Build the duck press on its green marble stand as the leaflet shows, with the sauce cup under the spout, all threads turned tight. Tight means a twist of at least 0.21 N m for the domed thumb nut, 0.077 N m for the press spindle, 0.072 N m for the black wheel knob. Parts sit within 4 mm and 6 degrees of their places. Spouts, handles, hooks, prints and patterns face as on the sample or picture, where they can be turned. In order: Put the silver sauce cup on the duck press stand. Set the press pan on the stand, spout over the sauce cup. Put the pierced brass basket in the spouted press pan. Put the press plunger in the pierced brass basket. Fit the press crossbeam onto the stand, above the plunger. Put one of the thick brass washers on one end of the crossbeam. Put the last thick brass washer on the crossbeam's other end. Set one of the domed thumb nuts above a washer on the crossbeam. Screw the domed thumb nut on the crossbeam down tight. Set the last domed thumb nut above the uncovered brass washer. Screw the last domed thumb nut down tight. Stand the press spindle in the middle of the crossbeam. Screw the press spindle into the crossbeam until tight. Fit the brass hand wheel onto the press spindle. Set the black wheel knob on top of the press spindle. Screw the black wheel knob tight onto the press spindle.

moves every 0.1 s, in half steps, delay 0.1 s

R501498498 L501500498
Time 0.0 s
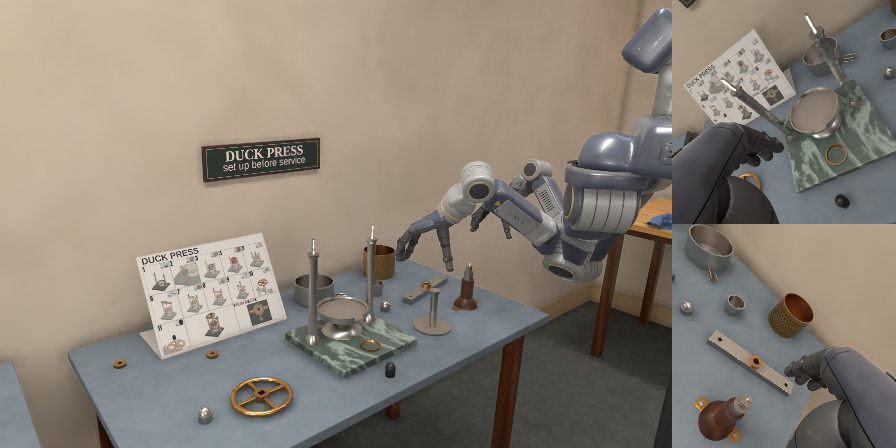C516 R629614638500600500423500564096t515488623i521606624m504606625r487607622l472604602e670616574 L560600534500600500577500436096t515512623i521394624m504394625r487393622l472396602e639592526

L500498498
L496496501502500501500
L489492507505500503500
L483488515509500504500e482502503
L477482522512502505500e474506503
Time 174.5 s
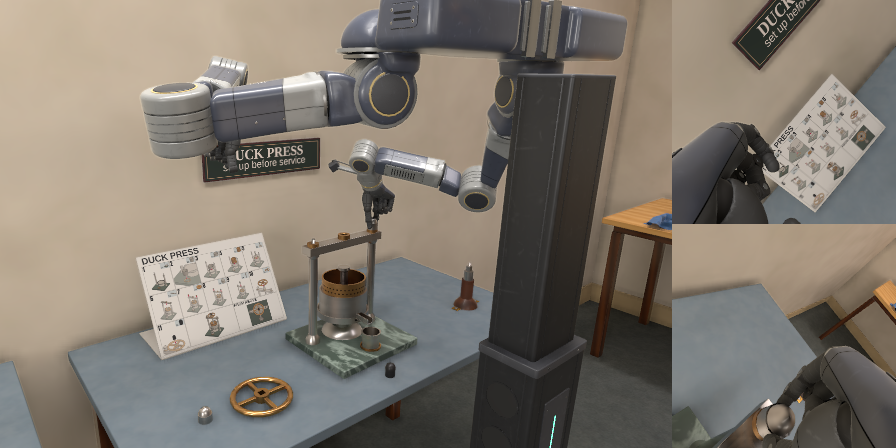C516 R533598605500600500546500589013t515527624i516566625m507545563r490542556l478542551e596564567 L446550533500600500536500407029t516483607i516423608m506456574r491460566l479461560e452512431

R501498498500490500500t500499500i500501500
R503498497500482500500t500497500i501502500e516498504
R504498499500452500500t500496500i501503500
R502498501500422500500t500496500i500503500
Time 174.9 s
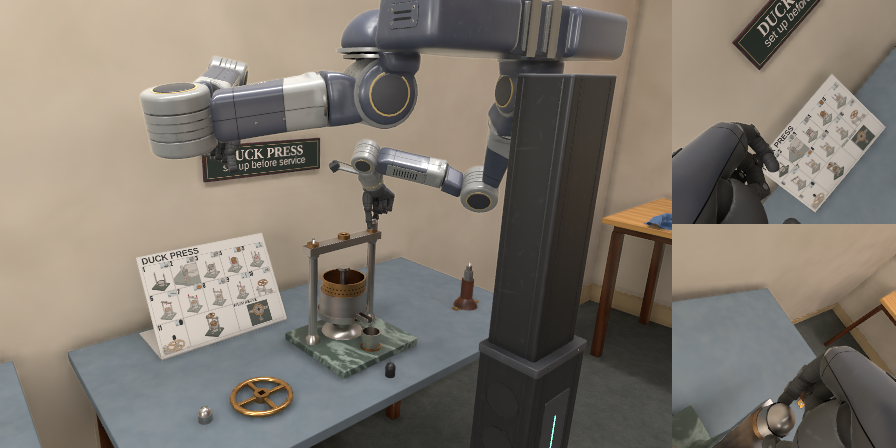C516 R533598605500600500539500592016t515526624i515569626m507545563r490542556l478542551e598564567 L446550533500600500536500407029t516483607i516423608m506456574r491460566l479461560e452512431

R504500499500408500500t500497500m500500501r500500501l500500501e583506485
R504500499500406500500t500498500m500499506r500500502l501498503
R504498499500406500500i500501500m500498507r500498506l500499503e580486496
R501498498500406500500m500499507r500499504l501498505
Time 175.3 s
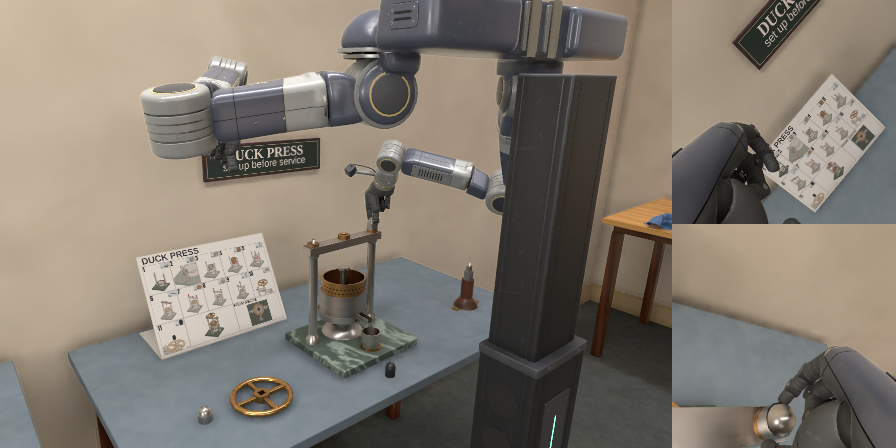C516 R533598605501600500484500599021t515522624i515572626m507545563r490542557l478542552e615565564 L446550533500600500536500407029t516483607i516423608m506456574r491460566l479461560e452512431

R502500500500406502500m499500506e567456528
R502500500499406502500r500500502l500500503
R504500501498408500500l500500502
R504498501500412500500r500500502
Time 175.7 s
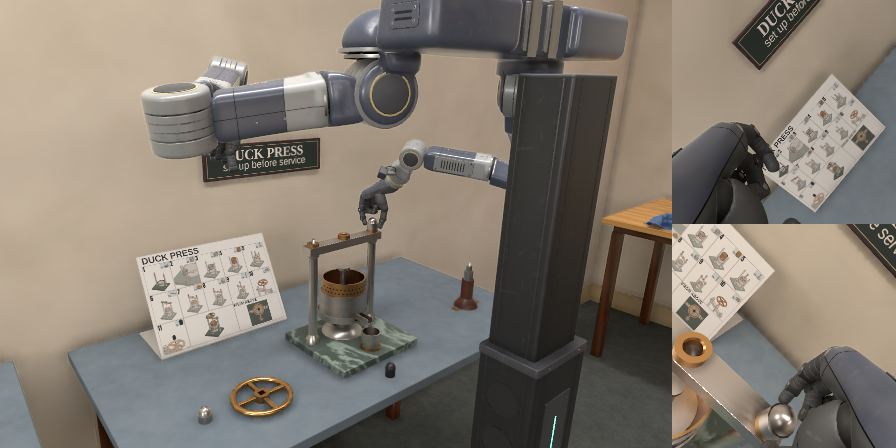C516 R533598605501600500417500556022t515521624i515573626m506543573r490541562l478539557e630556570 L446550533500600500536500407029t516483607i516423608m506456574r491460566l479461560e452512431

R502498501500414500500r500500502l501500501
R500498500498414500500m500500501r500500502l501500501
R500496500498412500500r500500502
R500496498500408502500
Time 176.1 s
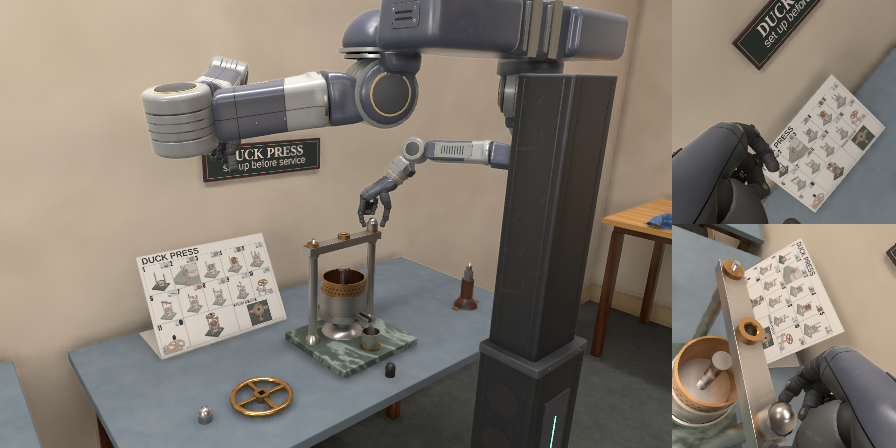C516 R533598605501600500400501502022t515521624i516573626m506543573r490541564l478540559e630544580 L446550533500600500536500407029t516483607i516423608m506456574r491460566l479461560e452512431

R500498498500406502500
R501498498500404500500
R501498498500416500500e416466534
R500498498500434502500
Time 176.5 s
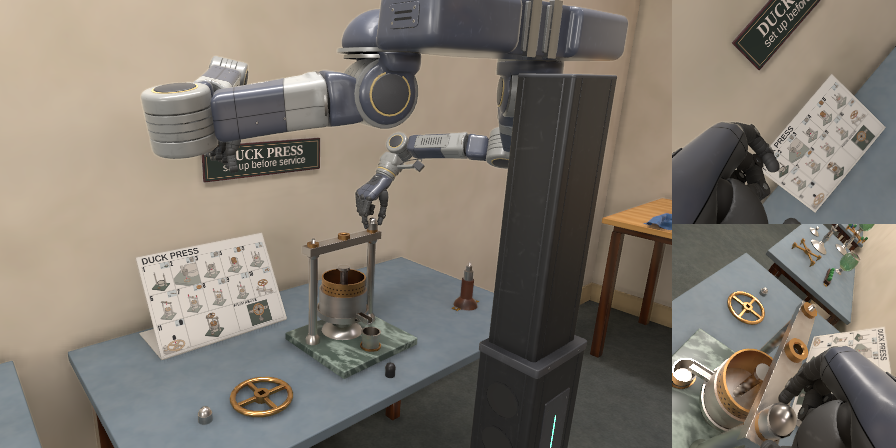C516 R533598605501600500423501437022t515521624i516573626m506543574r490541566l479539559e615539588 L446550533500600500536500407029t516483607i516423608m506456574r491460566l479461560e452512431

R501498498500458500500
R501498498500484500500
hold
R504500499500500500500
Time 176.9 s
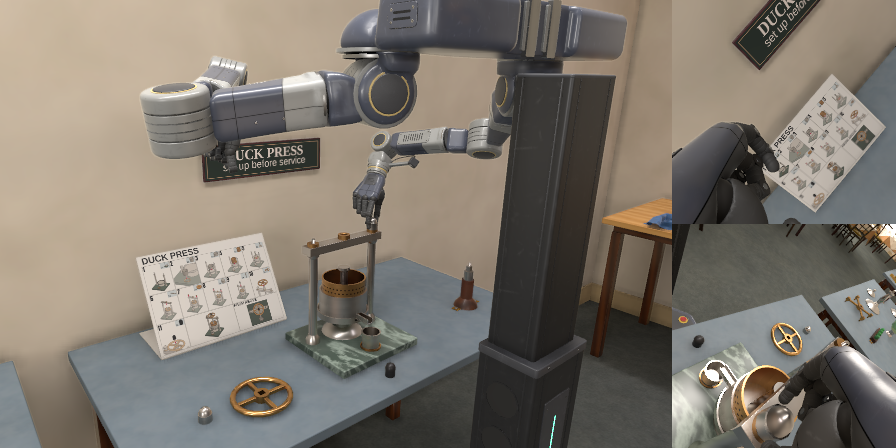C516 R533598605500600500456500410022t515521624i516573626m506543574r490541566l479539559e605535591 L446550533500600500536500407029t516483607i516423608m506456574r491460566l479461560e452512431

hold
Ri499499500
R502500500500502500500t500508501i499490500
R502500500502504500500t500511501i500487500
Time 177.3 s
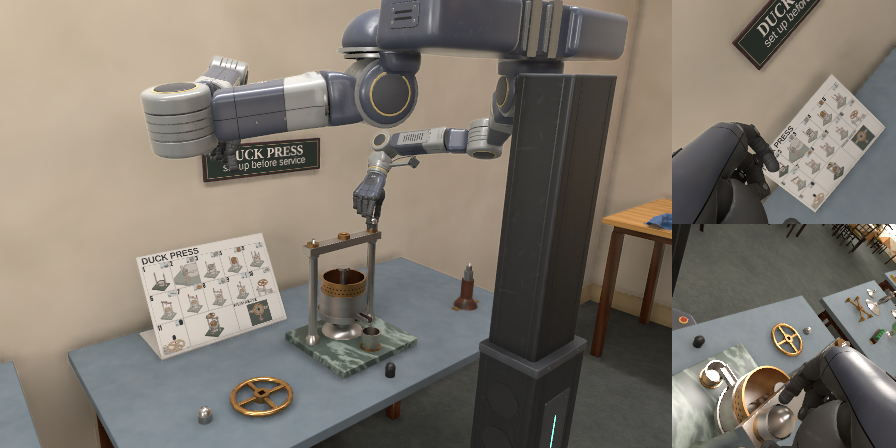C516 R533598605500600500456500410022t515521624i515573626m506543574r490541566l479539559e605535591 L446550533500600500536500407029t516483607i516423608m506456574r491460566l479461560e452512431

R504500499502508500500t500511500i501487500
R503500497500510500500t501509498i502489497
R504500499500534500500t503525490i505472488m500500498r500500498l500500498e533510492
R504502499500572500500t506540481i508461479m500500497r500500497
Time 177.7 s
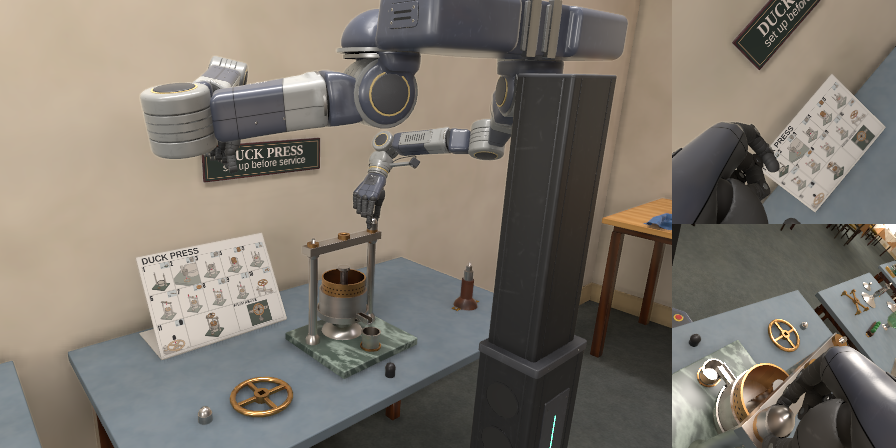C516 R533598605500600500452500413014t514526625i515566627m506543574r490541566l479539559e606536591 L446550533500600500536500407029t516483607i516423608m506456574r491460566l479461560e452512431

R504500499500594502500t507542479i508460477l501500497e589532467
R506498499500600502500t507543479i508459477m500500497r500500497
R506498499500596500500t507543478m500500497r500500497l501501498
R503498497500592500500i509457476m500500497l500500498
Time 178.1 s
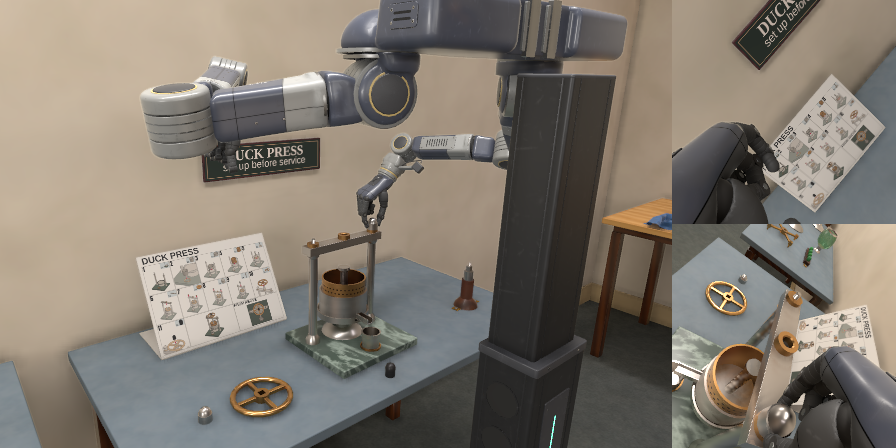C516 R533598606500600501409501458011t514529624i515566625m506543571r490540562l479540556e624542585 L446550533500600500536500407029t516483607i516423608m506456574r491460566l479461560e452512431

R501498498500582502500t507540480m500500497r500500497l500500498e536514472
R500496498500566502500i509455475m500500497l500500498
R500496498500558500500
R500496498500556500500m500500497r500501498l500501498
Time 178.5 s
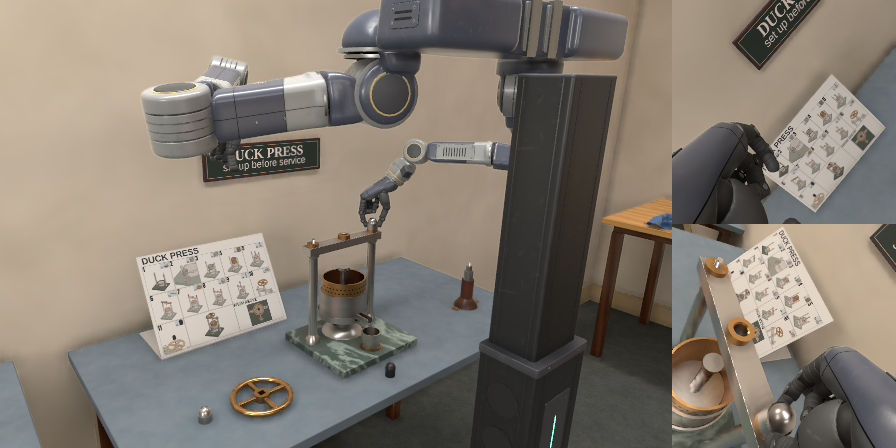C516 R533598606500600500402500518011t514529624i515567625m506543567r490540559l479540554e633546578 L446550533500600500536500407029t516483607i516423608m506456574r491460566l479461560e452512431

R501496498500556500500
R501496498500556500500
R500496500500556500500m500501498r500501499l500501499
R500496500502558500500
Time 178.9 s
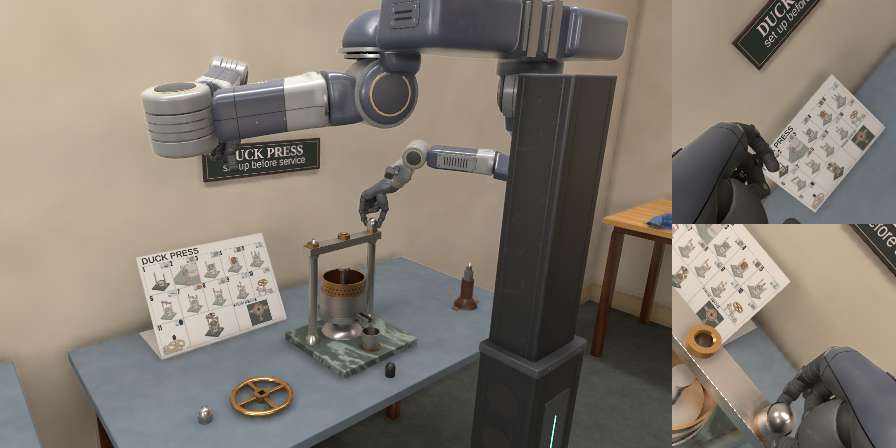C516 R533598605500600500418500557011t513529624i516567625m506543564r490541557l478541552e631554571 L446550533500600500536500407029t516483607i516423608m506456574r491460566l479461560e452512431

R502496500502558500500
R502496501500556500500t512540479i508456476m500501500r500501499e458524488
R502496501500556500500
R504496501502558500500t516540479
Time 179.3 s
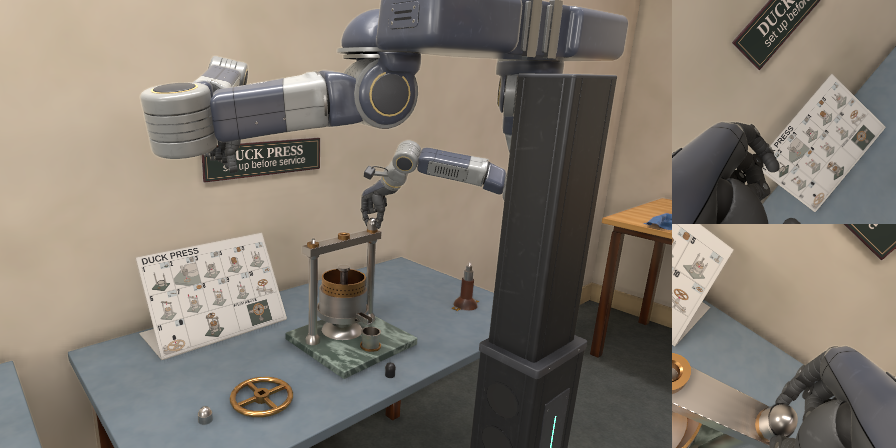C516 R532598605500600500448500586011t508529623i517566625m506544563r490542556l478542551e623562566 L446550533500600500536500407029t516483607i516423608m506456574r491460566l479461560e452512431

R506496500500558500500e448508507
R506496500500556498500t518541479i508458477
R506496500500558498500
R508496500500558498500t522541479i507458477
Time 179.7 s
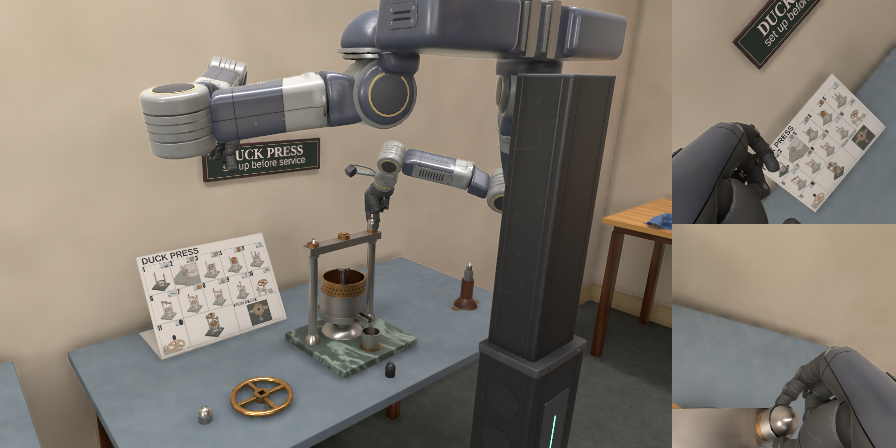C516 R532598605499600500488500599011t504530623i517566625m506545563r490542556l478542551e613564566 L446550533500600500536500407029t516483607i516423608m506456574r491460566l479461560e452512431

R510496499500548498500t526541479
R501496496500532500500
R497496497500524500500t523541478i508461479
R495496497500520500500e477490514
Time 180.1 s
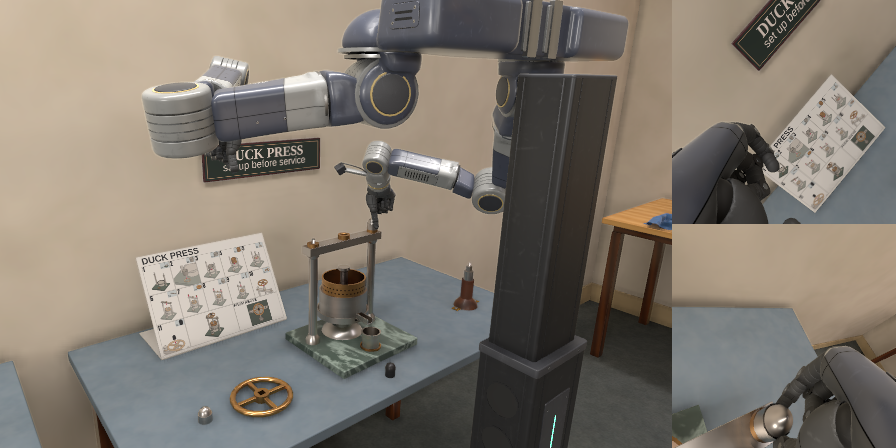C516 R534598606500600501520499598009t505530623i516564624m506545563r490542556l478542551e604565566 L447550533500600500536500407029t516483607i516423608m506456574r491460566l479461560e452512431

R495496495498520500500
R497496495498520500500
R495496495498522500500t515538481i507460478
R494498501500494502500t513539480i509460477
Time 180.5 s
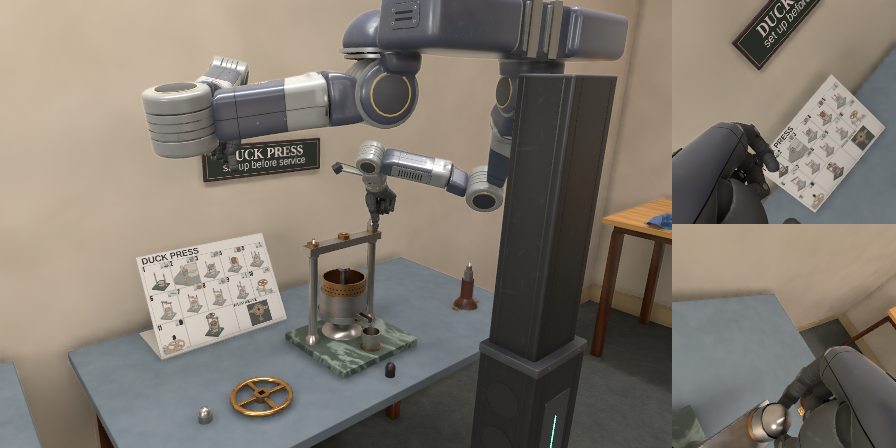C516 R535599605501600500537499593005t507533622i516561624m506545563r490542556l478542551e600564567 L447550533500600500536500407029t516483607i516423608m506456574r491460566l479461560e452512431

hold
hold
Rt509516491i507467479
hold
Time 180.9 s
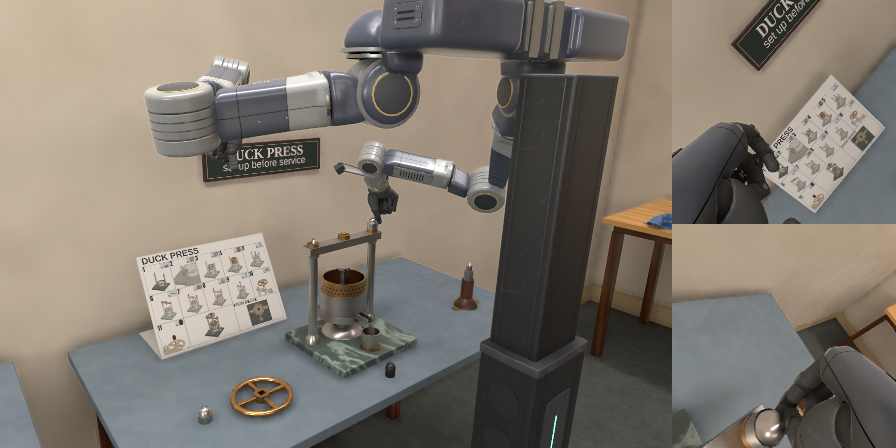C516 R536599608501600501536499593000t510555614i517551622m506545563r490542556l478542551e601564567 L447550534500600500536500407029t516483607i516423608m506456574r491460566l479461560e452512431

Rt509515492i507468480
R486494487t509513493i506470481
R494492493t507497502i502486492m500498503r500499502l501499502
R500486498t504474508i499512501m500496506r500498506l500499503
